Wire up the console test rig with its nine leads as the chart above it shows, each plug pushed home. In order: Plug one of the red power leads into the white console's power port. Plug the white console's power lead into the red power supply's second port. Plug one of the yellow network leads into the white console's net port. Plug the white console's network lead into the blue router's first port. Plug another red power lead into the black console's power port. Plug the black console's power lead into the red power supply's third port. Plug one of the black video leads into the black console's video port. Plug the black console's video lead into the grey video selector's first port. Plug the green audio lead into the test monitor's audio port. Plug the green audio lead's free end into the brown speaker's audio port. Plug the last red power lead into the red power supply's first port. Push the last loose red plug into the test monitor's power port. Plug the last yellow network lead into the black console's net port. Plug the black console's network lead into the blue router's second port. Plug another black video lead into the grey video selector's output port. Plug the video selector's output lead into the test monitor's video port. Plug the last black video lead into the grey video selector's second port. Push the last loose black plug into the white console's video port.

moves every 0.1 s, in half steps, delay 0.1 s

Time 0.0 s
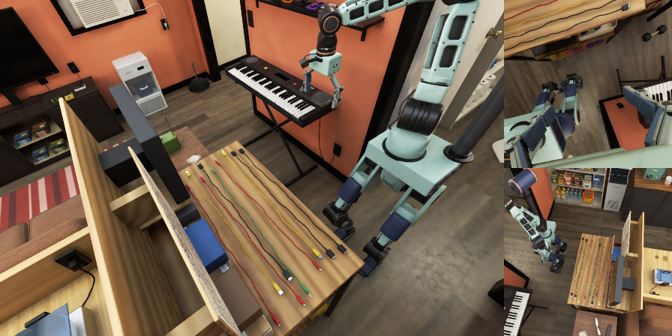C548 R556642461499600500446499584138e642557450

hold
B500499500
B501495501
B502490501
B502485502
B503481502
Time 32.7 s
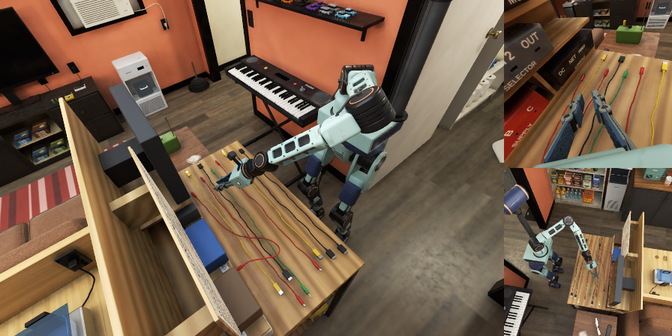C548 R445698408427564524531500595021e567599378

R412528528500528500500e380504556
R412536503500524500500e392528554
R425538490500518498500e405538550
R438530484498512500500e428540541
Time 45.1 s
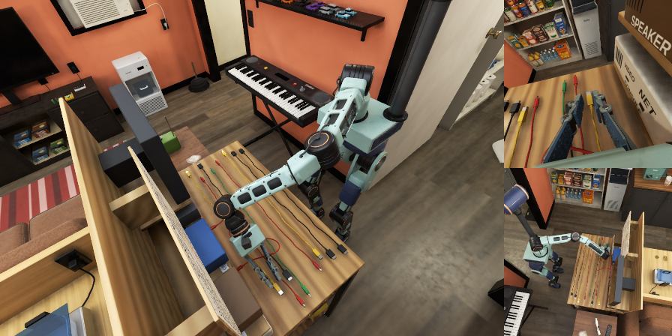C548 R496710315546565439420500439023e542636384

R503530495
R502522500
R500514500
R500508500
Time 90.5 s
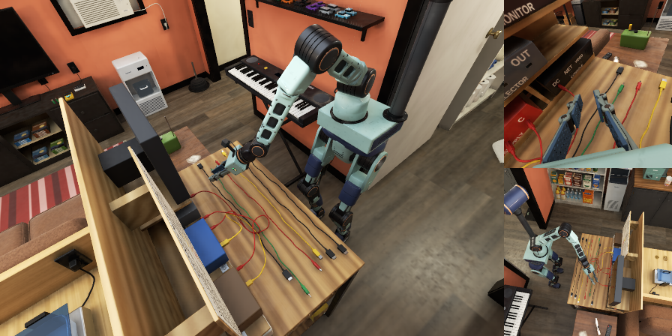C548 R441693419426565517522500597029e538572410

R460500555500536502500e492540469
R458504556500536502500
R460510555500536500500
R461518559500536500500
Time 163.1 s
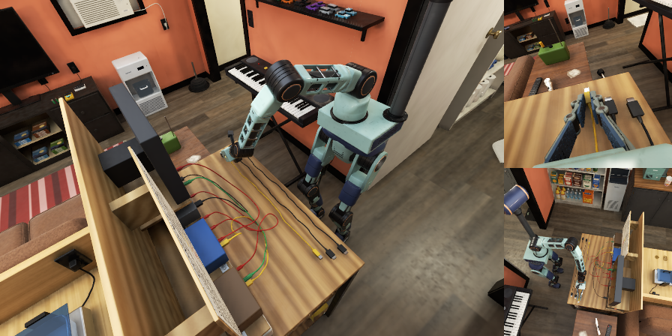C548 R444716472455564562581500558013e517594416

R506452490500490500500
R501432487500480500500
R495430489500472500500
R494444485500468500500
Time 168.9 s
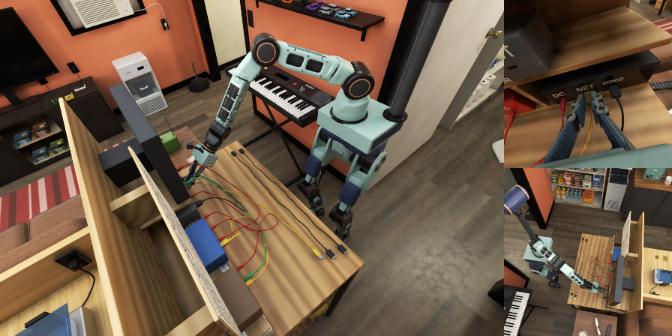C548 R409703417437564457443500582013e505589462

hold
hold
R508492506
R522474515
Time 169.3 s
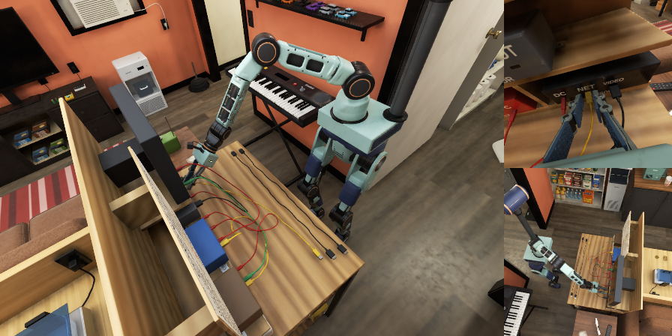C548 R409703417437564456442499582023e505589462

R539454525500498500500
R554442536500494498500
R568438541500486498500
R574440541500480500500e551440555
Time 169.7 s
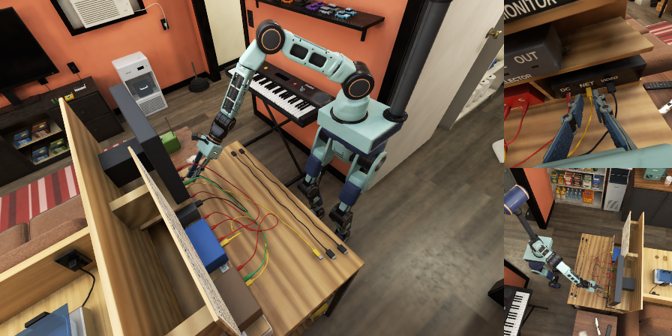C548 R417694423438564455441499581023e511579467

R576444541500476500500e553444547
R578446540500474498500e553448540
R580446542500472498500e555452530
R583448537500470498500
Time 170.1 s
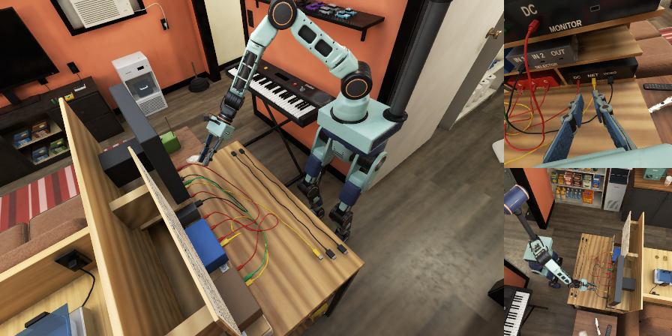C548 R433681432445564446429498570023e523565477

R586450522500470498500
R589452501500468498500
R588458474500466498500
R582470449500466498500
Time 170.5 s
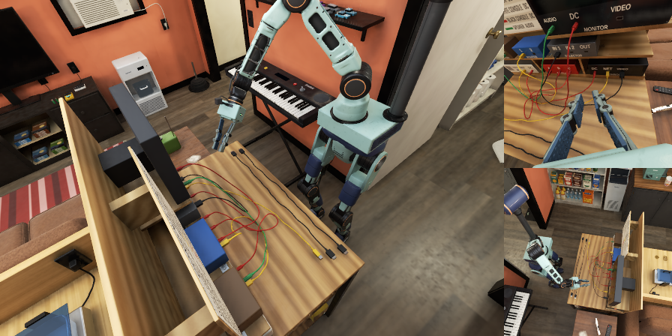C548 R452670438458564436415498553023e535555479

R575480428500468498500
R566488416500470498500
R560490409500472498500
R557492407500472498500
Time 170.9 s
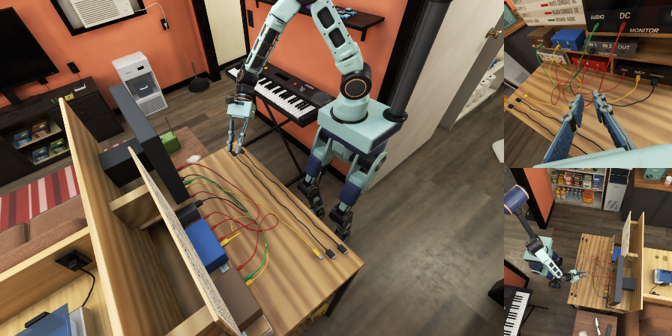C548 R469665424474565428405499533023e541550474

R558492409498474500500e503494481
R558494409498474500500e501496481
R556492412500474500500e502496475
R556492412500474500500e502498473
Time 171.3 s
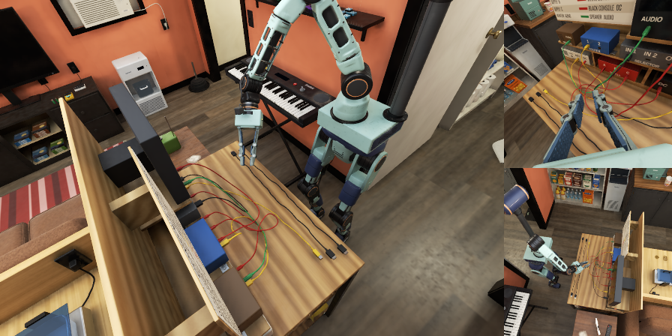C548 R482663404489564424401499513023e542549468

R556496412500476498500e495500472
R558502411500476498500e488506470
R559512413500474500500e480512470
R558524418500474500500e470520470
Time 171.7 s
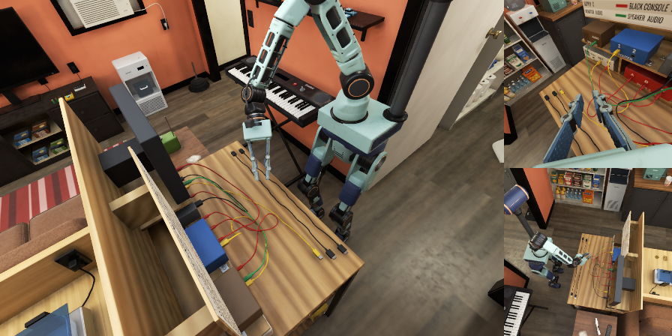C548 R495663384504565424400500494023e542549462

R557538422500474500500e458528471
R554552429500476500500
R554564437498478500500
R551574446498480500500
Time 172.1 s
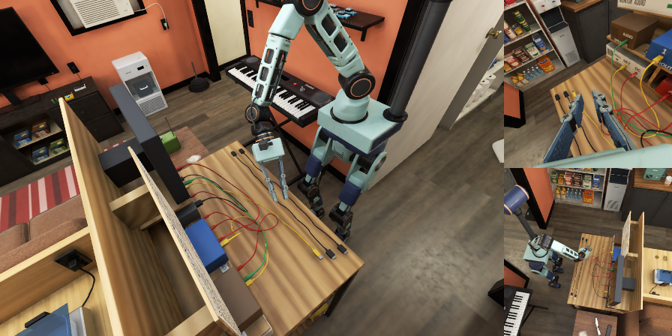C548 R508671367519565427403500474023e533555455

R548578451500480500500
R546580452500480500500
R546580454500482502500
R546580454500482502500e457572453
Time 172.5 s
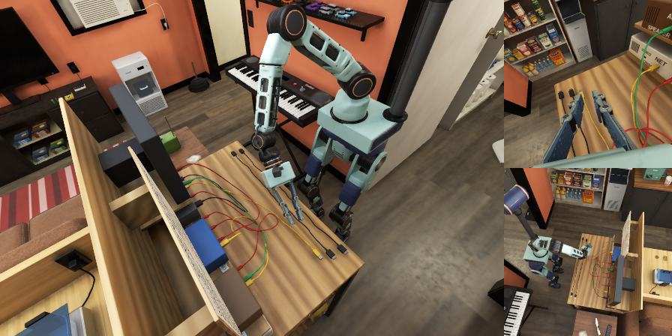C548 R520688355531564430409500459023e520569446

R543572456500482500500e464570455
R536562464500486500500
R528548472500490502500
R520534481500492502500
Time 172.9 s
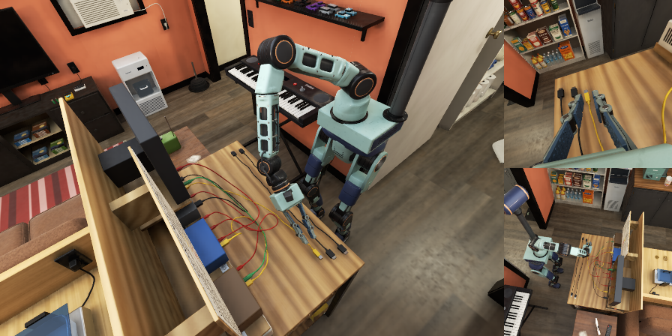C548 R529704346540564435415500447023e513584435

R512518489
R503508497500498500500
hold
R500500500
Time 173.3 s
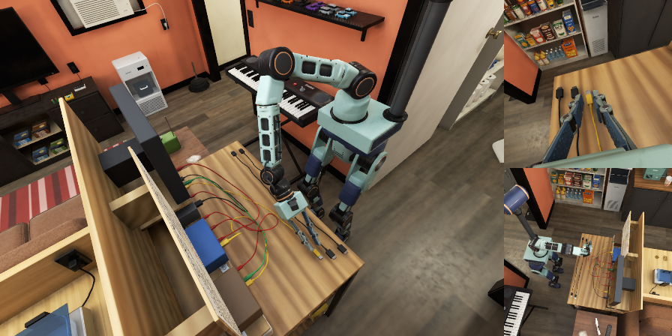C548 R532709343543565437417499444023e512588431

hold
R503504495
R506514490
R508524490
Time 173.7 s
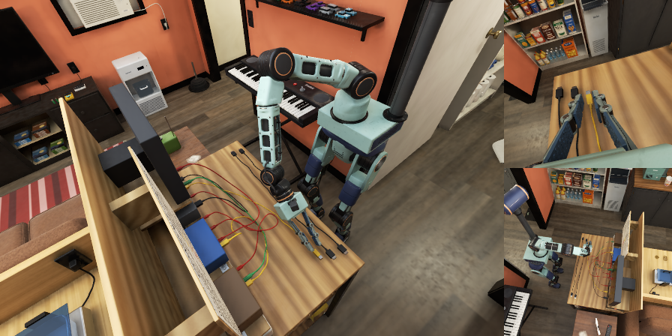C548 R533710343543565437418499443023e512589431

R504528493500498500500
R501524498
R500518500
R500510500
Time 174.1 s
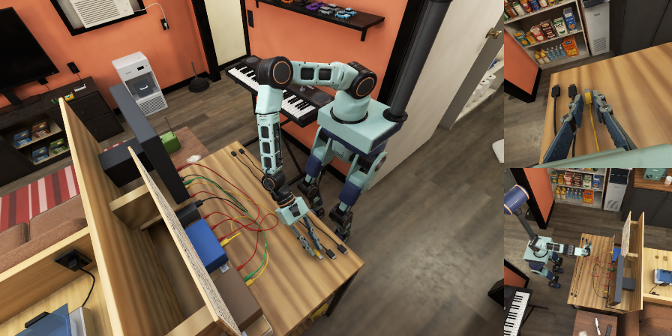C548 R534715341544565437418500443023e510594429

hold
hold
R500500500
R500500500500500500477
hold
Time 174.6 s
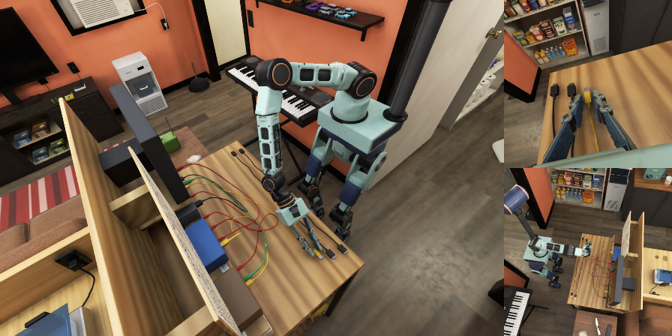C548 R534716341543565437418499443023e510595428

hold
hold
hold
hold
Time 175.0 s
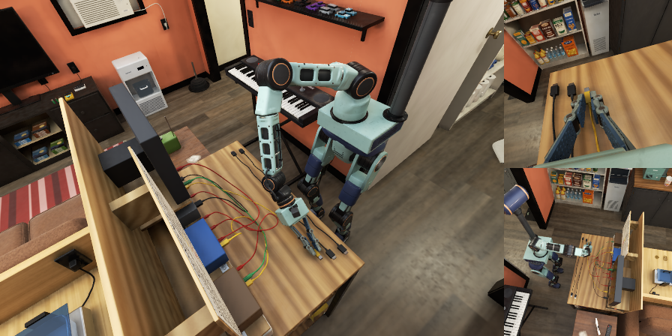C548 R534716341543565437418499443013e510595428

hold
hold
R497476505500504500500
R494450510500510500500e506458533
R492426510500520500500e511440553
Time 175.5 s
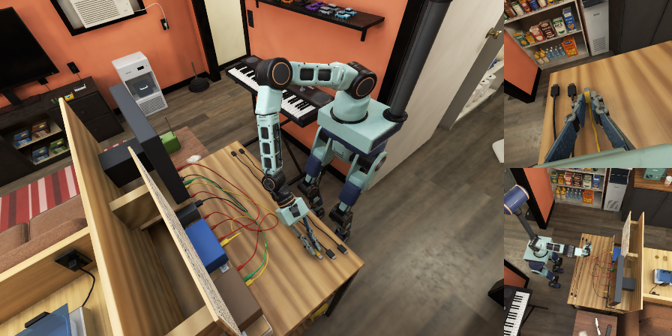C548 R533714342543565437417499444013e510593429

R492412508500528500500e516432566
R491410506500534500500e516438574
R491418504500536498500e514452575
R489430507500534498500e527450549
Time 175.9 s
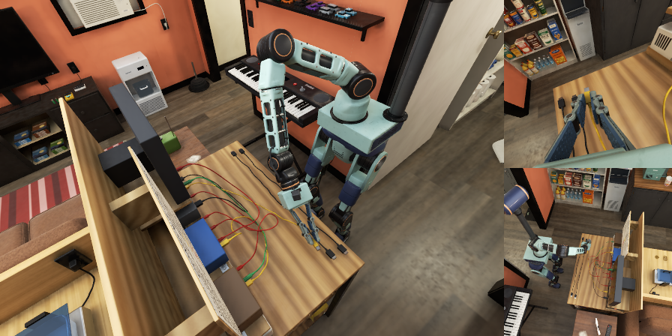C548 R531696343528565430408499462013e513579443

R485440508500532498500e550432510
R478448510500532500500e566424486
R466454514500536500500
R455460519500538500500
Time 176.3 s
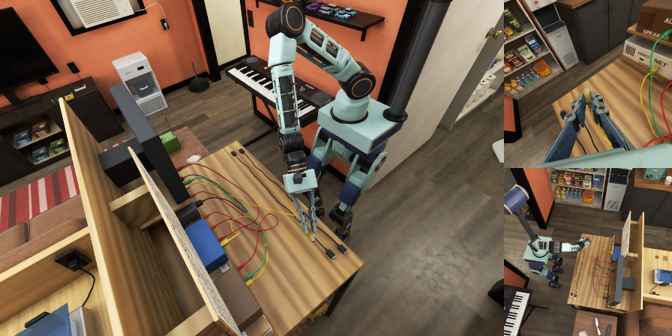C548 R528682345510565425401499486013e523565448

R450466523498538500500
R443474527500536500500
R439480529500536500500
R436486532500536500500
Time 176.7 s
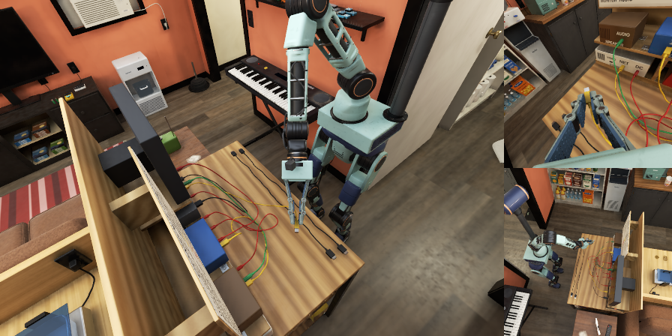C548 R517675350489564424401500515013e537554446

R434488533500538502500
R433490531500538502500
R432490531500538500500
R429492530502536500500
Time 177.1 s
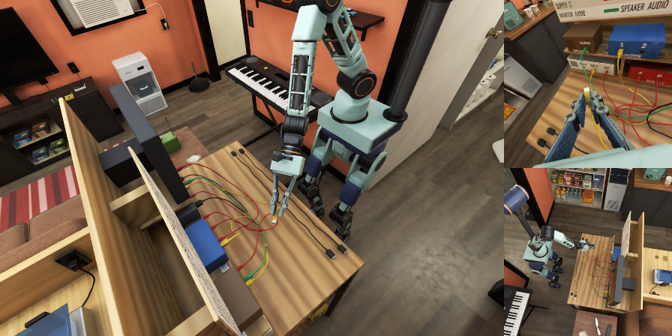C548 R502672357468564430409500542013e544550443

R431494527502536500500
R429496520500538502500
R427502512500536502500
R420510493502532501500
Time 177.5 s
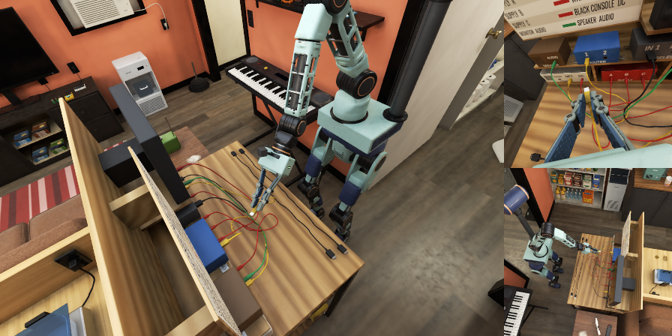C548 R487670363450564442424500565013e547549439

R413518472500528500500
R422520462500522500500
R439520462500512502500
R457514467500506502500
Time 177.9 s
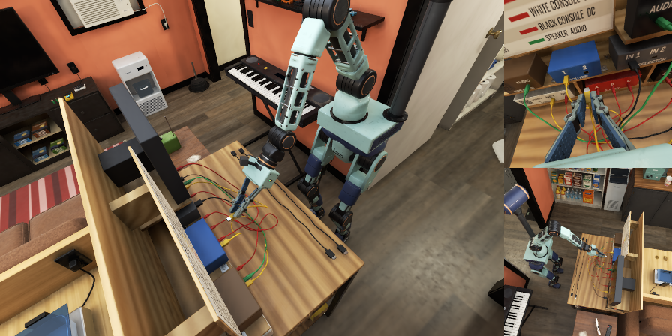C548 R469673358439565454439500580013e545555427

R469510477500504502500
R483506488
hold
hold
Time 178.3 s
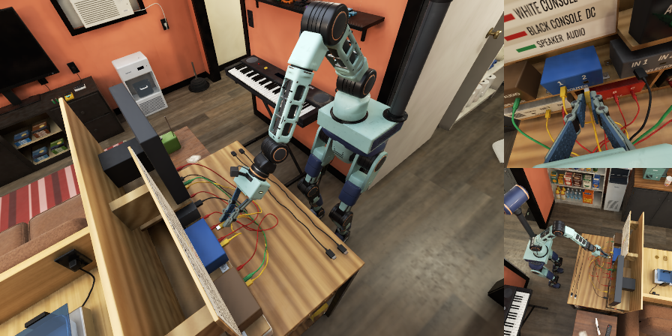C548 R461675352437564456442499582013e543560420

R495500497500502500500
R490498492
R487500491
R487498491
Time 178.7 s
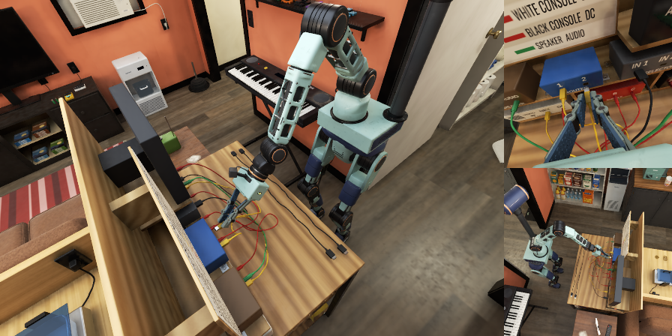C548 R460675352437564457443499582013e543561419

R490500492
R492500494
R490500494
R490500494
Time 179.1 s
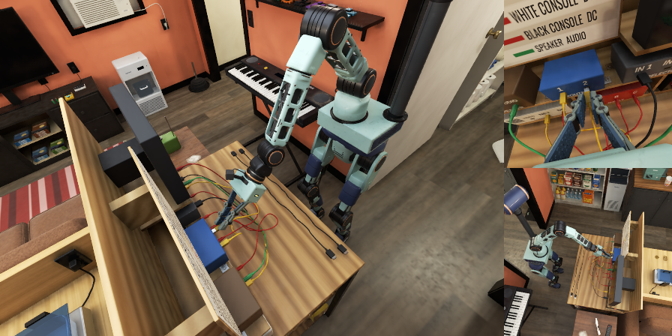C548 R458675350437564457443499582013e542562418

hold
hold
R490498492
R483498488
